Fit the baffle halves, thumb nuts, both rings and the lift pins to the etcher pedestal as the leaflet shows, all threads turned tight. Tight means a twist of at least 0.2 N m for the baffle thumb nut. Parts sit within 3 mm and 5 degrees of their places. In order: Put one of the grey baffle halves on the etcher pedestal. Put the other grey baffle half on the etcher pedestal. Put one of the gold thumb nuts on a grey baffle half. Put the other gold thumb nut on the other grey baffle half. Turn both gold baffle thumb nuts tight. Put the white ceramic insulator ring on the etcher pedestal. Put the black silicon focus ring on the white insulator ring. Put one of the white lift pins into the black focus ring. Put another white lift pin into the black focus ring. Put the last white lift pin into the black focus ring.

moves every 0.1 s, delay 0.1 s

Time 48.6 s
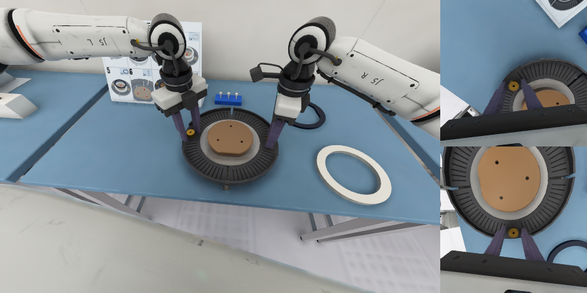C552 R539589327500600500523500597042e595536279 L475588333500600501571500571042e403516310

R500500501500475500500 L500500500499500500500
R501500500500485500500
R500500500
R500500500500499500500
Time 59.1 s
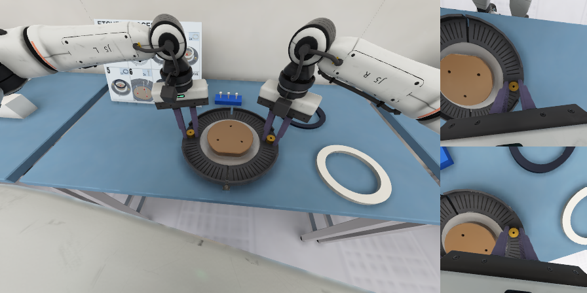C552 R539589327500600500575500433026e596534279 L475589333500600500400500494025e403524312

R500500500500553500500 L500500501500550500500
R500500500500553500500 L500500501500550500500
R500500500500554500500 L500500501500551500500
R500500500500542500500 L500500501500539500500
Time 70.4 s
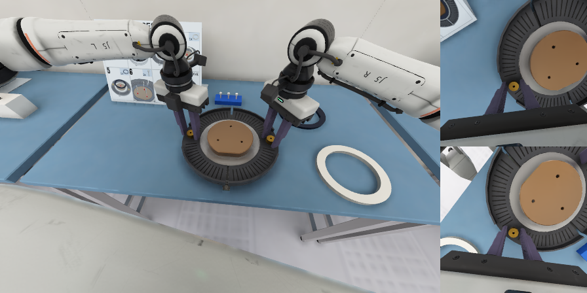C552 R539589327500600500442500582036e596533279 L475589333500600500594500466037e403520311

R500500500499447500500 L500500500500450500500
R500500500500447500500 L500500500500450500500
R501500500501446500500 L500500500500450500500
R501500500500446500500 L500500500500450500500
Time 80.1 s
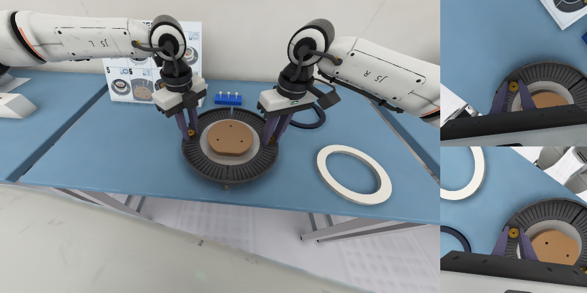C552 R539589327500600500401500490026e596533279 L475589333500600500580500560026e403518311

R500500500500555500500 L500500500500551500500e499501500
R500500500500555500500 L500500500500551500500
R500500500500554500500 L500500500500551500500
R500500500500554500500 L500500500500551500500
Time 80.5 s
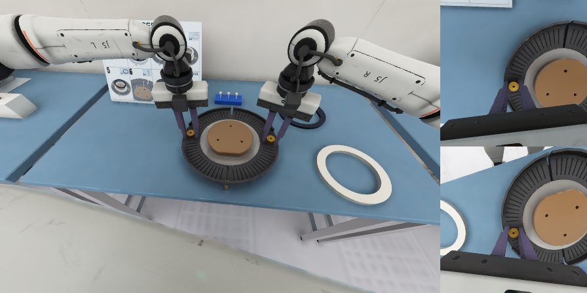C552 R539589327500600500425500566026e596533279 L475589333500600500599500487026e403519311

R500500500500555500500 L500500500500551500500
R500500500500555500500 L500500500500551500500e499501500
R500500500500555500500 L500500500500551500500
R500500500500555500500 L500500500500551499500
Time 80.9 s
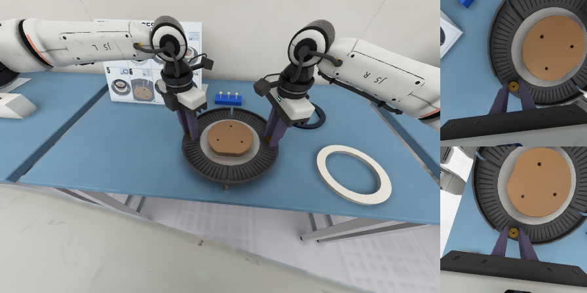C552 R539590327500600500499500600026e596533278 L475590333500600500562500421026e403520311

R500500500500555500500 L500500500500551499500
R500500500500554500500 L500500500500551500500e500500500
R500500500500554500500 L500500500500551500500
R500500500500555500500 L500500500500551500500
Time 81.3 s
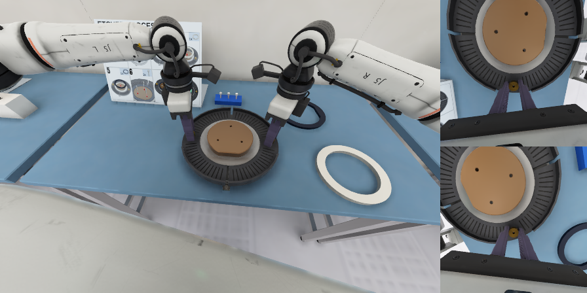C552 R539590327500600500565500576026e596534278 L475590333500600500498500400026e403521311

R499500500500555500500 L500500500500551500500
R499500500500555500500 L500500501500551500500
R499500500500555500500 L500500501500551500500e500500500
R499500500500554500500 L500500501500551500500
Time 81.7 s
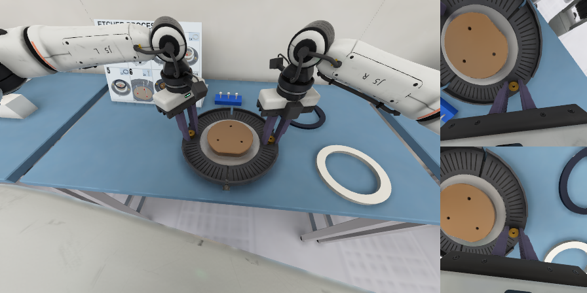C552 R539590327500600500600500502026e596534279 L475590333500600500429500430026e403523311

R499500500500554500500 L500500501500551500500
R499500500500555500500 L500500501500550500500
R499500500500555500500 L500500501500550500500
R499500500500554500500 L500500501500551500500e500500500
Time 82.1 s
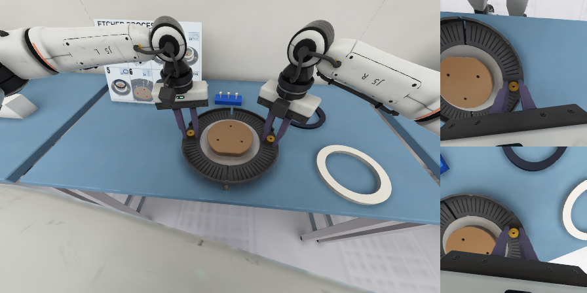C552 R539589327500600500561500421026e595535279 L475589333500600500400500508026e403524312

R499500500500555500500e500498500 L500500501500552500500
R500500500500553500500 L500500500500550500500
R500500500500539500500 L500500500500537500500
R501500500500524500500 L499500500500523500500
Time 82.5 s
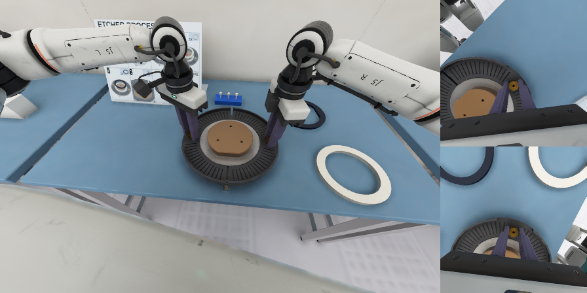C552 R539590327500600500495500400026e595535279 L475590333500600500427500569026e403525312

R501500500500512500500 L499500500500512500500
R500500500500505500500
hold
hold
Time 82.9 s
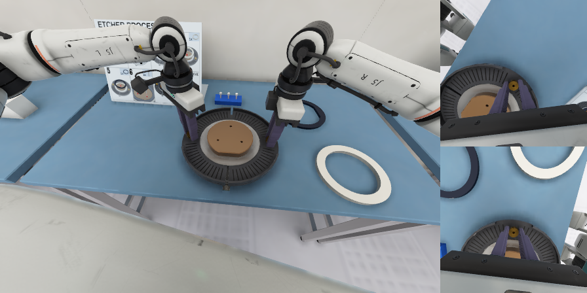C552 R539590327500600500485500401026e595535279 L475590333500600500434500575026e403525312

R500500500500501500518 L499500500500501500518
hold
hold
hold
R500500500500500500500
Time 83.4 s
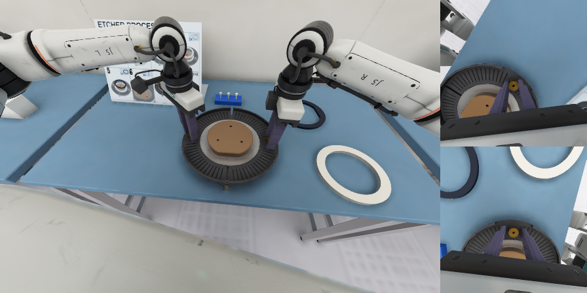C552 R539590327500600500484500401044e595535279 L475590333500600500435500576044e403525312

hold
R500500500500499500500 L500500499500497500500
R500499500500495500500 L500499499500479500500
R500497500500491500500 L500497500500460500500
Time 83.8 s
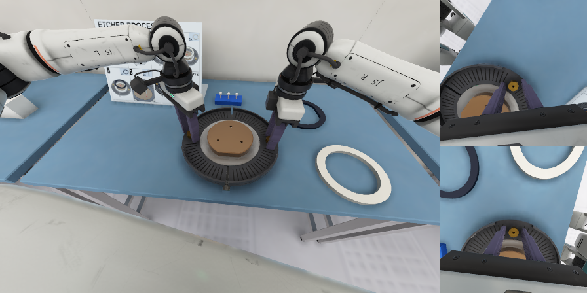C552 R539590327500600500488500401044e595535279 L475590333500600500425500566044e403525311

R500495500500488500500 L500495500500452500500
R500494500500488500500 L500494500500451500500e500493499
R500492500500488500500 L500492500500451500500e501490499
R500490500500488500500 L501490500500451500500
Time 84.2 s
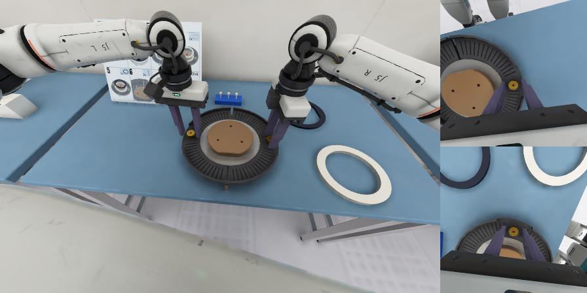C552 R539587327500600500506500400044e595533279 L475587333500600500400500499044e403522311

R500489500500488500500 L500489500500451500500
R500489500500489500500e500488500 L500489500499451500500e501497500
R500488500500489500500e501483499 L500488500499451500500e501491499
R500488500500488500500e500486499 L500488500500451500500e500489498
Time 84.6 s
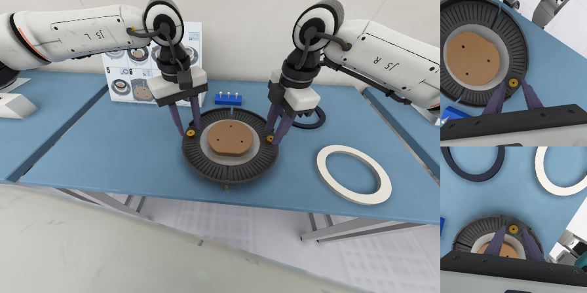C553 R539582327500600500523500403044e595528279 L475582333500600500427500431044e403519311

R500489500500488500500 L500489500500451500500e500491498
R500490500500488500500 L500490500500451500500e500492498
R500491500500489500500 L500491501500451500500e500491498
R500493500500489500500 L500493500500451500500
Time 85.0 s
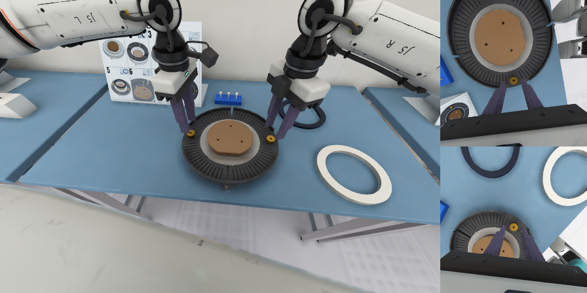C552 R539577327500600500540500409044e595525279 L475577333500600500493500400044e404515310

R500495500500488500500e500492499 L500495500500450500500
R500497500500489500500e501488498 L500498500500454500500
R500498500500494500500 L500499500500472500500
R500500500500498500500 L500499500500490500500
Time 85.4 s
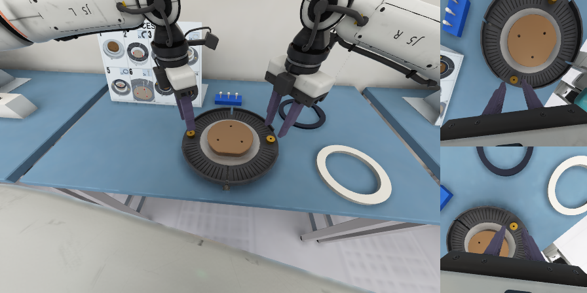C552 R539576327500600500553500415044e595523278 L475576333500600500551500414044e404513310

L500500500
hold
R500501500
R500508500
R500517500500500500494
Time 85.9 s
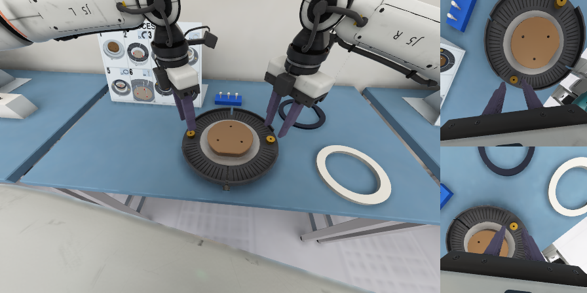C552 R539577327500600500554500416044e595523278 L475576333500600500554500416044e404513310

R500524500
R500526500
R500522500
R500516500
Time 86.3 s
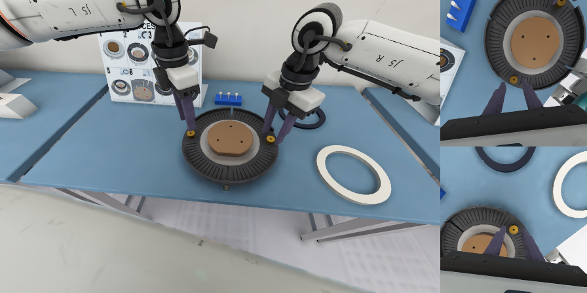C552 R539587327500600500554500416038e596528278 L475576333500600500554500416044e404513310

R500508500
hold
hold
R500500500500500500462
hold
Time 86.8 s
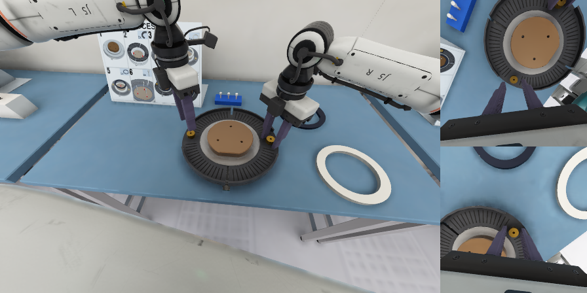C552 R539590327500600500554500416038e596529278 L475576333500600500554500416044e404513310

hold
hold
hold
hold
R500500500500502500500
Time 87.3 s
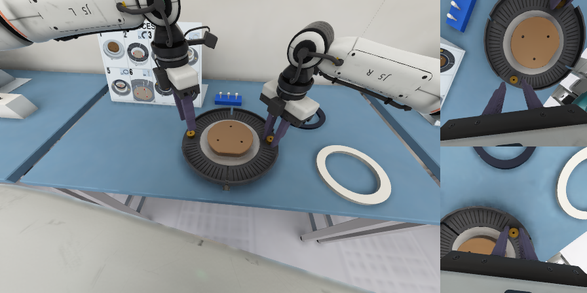C552 R539590327500600501554500416025e596529278 L475576333500600500554500416044e404513310

R500500500500512500500
R500500500500523500500
R500500500500524500500
R500500500500519500500
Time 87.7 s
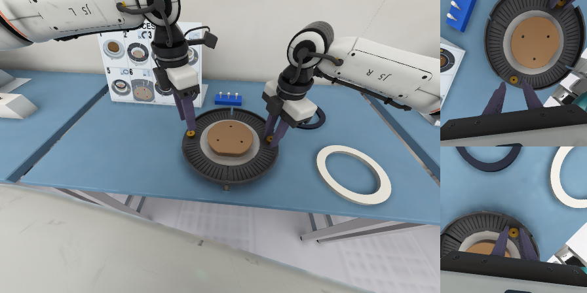C552 R539590327500600500532500405026e596529278 L475576333500600500554500416044e404513310

R500500500500510500500
hold
R500500500500501500500
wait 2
R500500500500511500500
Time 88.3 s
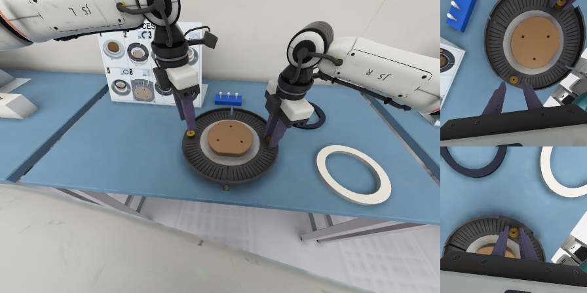C552 R539590327500600500523500403026e596529278 L475576333500600500554500416044e404513310

R500500500500521500500
R500500500500516500500
hold
hold
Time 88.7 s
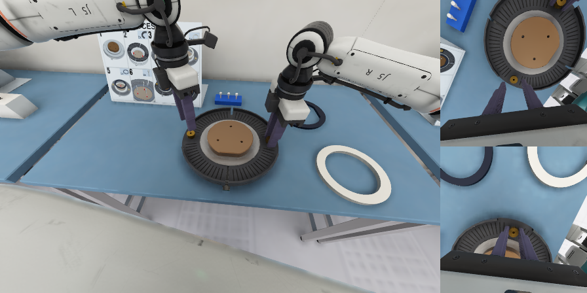C552 R539590327500600500504500400025e596529278 L475576333500600500554500416044e404513310

R500500500500501500518
hold
hold
hold
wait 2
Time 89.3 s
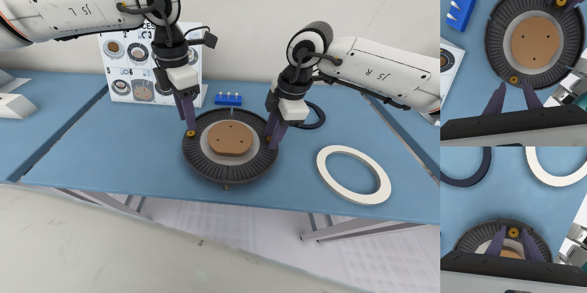C552 R539590327500600500503500400043e596529278 L475576333500600500554500416044e404513310

R500499500500499500500
R500496500500493500500
R500491500500486500500
R500485500500483500500
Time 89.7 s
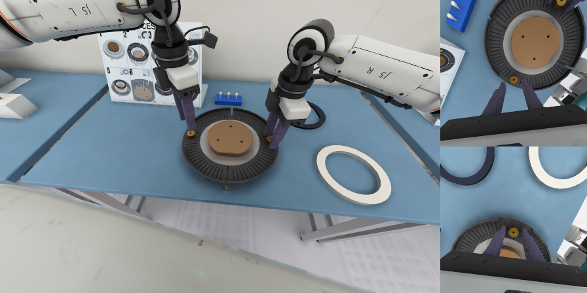C552 R539589327500600500510500401043e596529278 L475576333500600500554500416044e404513310

R500480500500482500500
R500478500500482500500
R500479500500483500500
R500484500500483500500
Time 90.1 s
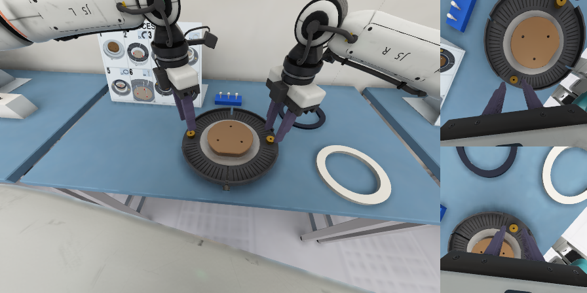C552 R539579327500600501540500408043e595524278 L475576333500600500554500416044e404513310

R500490500500484500500
R500495500500490500500
R500498500
hold
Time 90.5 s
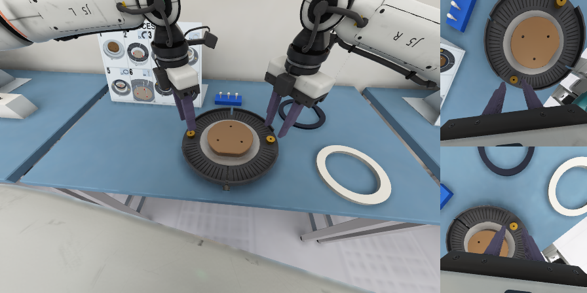C552 R539576327500600501554500416043e595523278 L475576333500600500554500416044e404513310

R500500500500500500500
hold
R501500500
R506501497501497498500 L496499503501497498500
R512502494503494496500 L490497506502493497500
R519503491505491493500 L483494510504489495500
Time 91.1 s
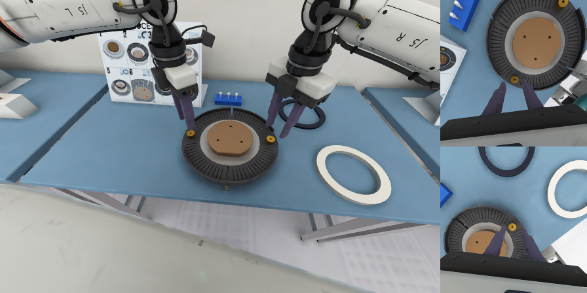C553 R541576326502600502557500418043e596523278 L473576334502600501557500418044e402513309

R524504488507488491500 L479493513505487494500
R527505486508486491500 L476492515506485493500
R528505487508486491500 L476492516507484493500
R527504487509486491500 L475491516508484494500
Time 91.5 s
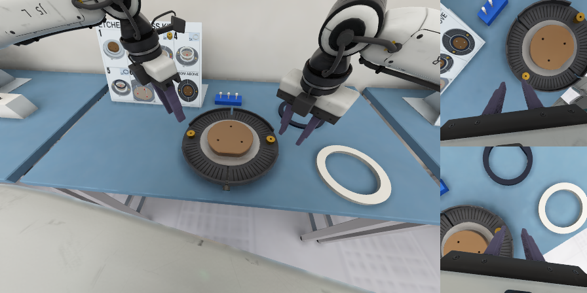C552 R552578321513598515571501429043e604522272 L464572340510599510573500431044e392516302

R526504487509486492500 L475491516508484495500
R527505487509486492500e527500471 L474492516508484495500
R527505488510486493500 L474492516508484496500
R526503487511487493500 L473491516508484496500
